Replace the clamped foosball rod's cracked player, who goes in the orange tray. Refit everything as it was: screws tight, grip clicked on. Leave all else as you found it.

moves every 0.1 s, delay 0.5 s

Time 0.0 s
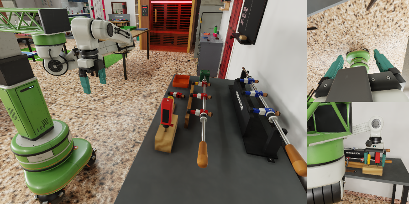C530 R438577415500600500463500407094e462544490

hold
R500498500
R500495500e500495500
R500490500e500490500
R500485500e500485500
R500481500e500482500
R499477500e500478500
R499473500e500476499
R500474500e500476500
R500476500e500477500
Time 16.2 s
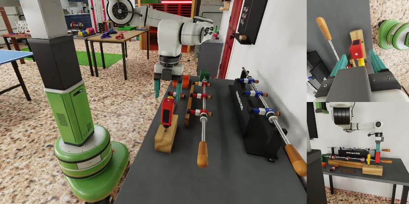C530 R514578392500600500404500529070e555524464

R500512500e498507502
R500505500e500501501
hold
hold
R500500500500500500460
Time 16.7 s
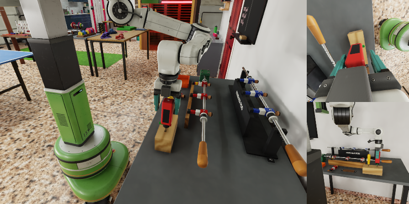C530 R514594392500600501405500530070e553532464

R500500500500500500460
R500500500500500500460
R500499500500500500460
R500499500500500500460
R500500500500500500460
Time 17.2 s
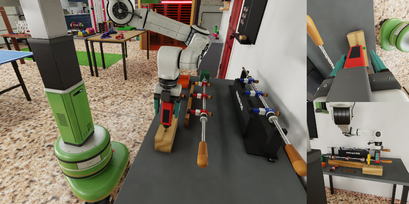C530 R514597392500600501405500530070e553533464

R500500500500500500490
R500500500500500500490
R500500500500500500490
hold
hold
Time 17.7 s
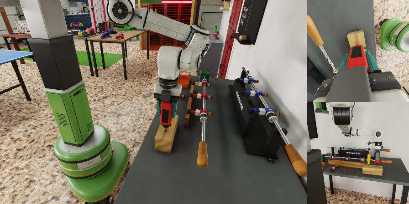C530 R514597392500600501405500530046e553533465

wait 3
R499495500
R499488500
R500477500
R500467500
R500460500
R500458500
R499460500e506476497
R500464500500499500500e504478496
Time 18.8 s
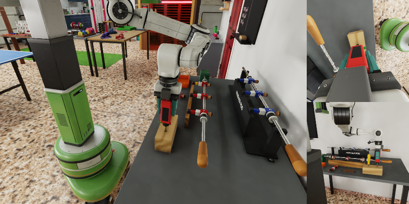C530 R514594392500600501405500530046e553532464

R503473502500497500500e503484502
R506484504499494500500
R511494508500490500500
R515498510500486500500
R519500512500483500500
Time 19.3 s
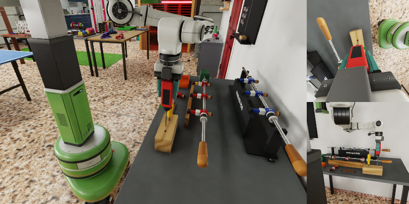C530 R514573392500600500405500530046e556522463

R520501513500481500500
R521501514500480500500
R521501514500481500500
R521501514500481500500e496499522
R520501514500481499500
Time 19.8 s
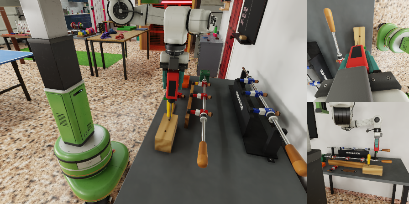C530 R519568396500600500401500513046e556518468

R520500514500481499500
R521500513500481500500
R521501513500481500500
R520501514500481500500
R520500514500481500500
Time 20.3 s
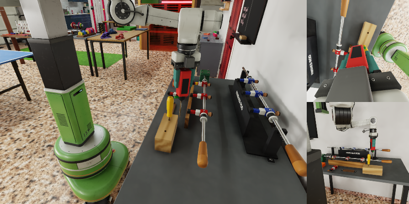C530 R531569403500600500403500477046e554520481

R520500514500481500500e494500516
R521501514500481500500e494499515
R521501514500480500500e494500514
R520501513500480499500e495501512
R520500513500481499500e495501511
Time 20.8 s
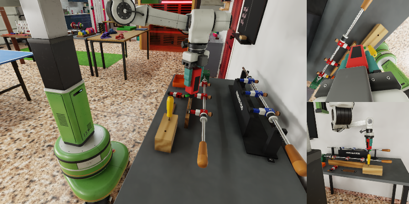C530 R543570411500600500419500442046e551521493

R521500514500481500500e495500511
R520500514500482500500
R518500512500484500500
R515500510500486500500
R510500507500490500500
